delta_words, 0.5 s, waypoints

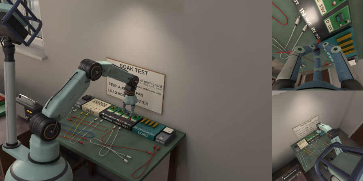R -10 1005 1648, -1 100 -1, 99 1 -10, 1, tips 0 -8 146, 9 5 147, -8 4 147. Base. Camera 1131, 1 45 89, 100 -3 0

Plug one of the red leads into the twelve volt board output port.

R right 7 down 14 away 10 tipaway 1 tipright 1 close 1t500502499i496498498m503499499 B500500500
